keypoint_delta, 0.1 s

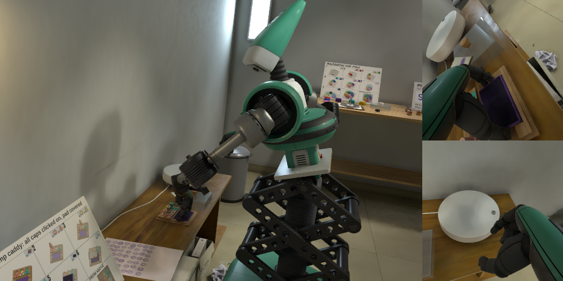R 129 625 2022, -32 90 -28, -66 1 75, 28, tips 15 17 124, 15 77 125, 6 43 74, -10 41 66, -22 39 59. L -37 810 1673, -9 99 3, -24 1 -97, 85, tips 15 2 124, 24 -98 125, 7 -99 125, -10 -43 56, -22 -41 51. Base. Camera 831, 3 27 96, 100 -10 0

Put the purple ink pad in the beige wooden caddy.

R500500500t500500500i500500500m500500500r500500500l500500500 L499501501506500512499501484t500485501i500507501m500506500r500501500l500500500 B500500500
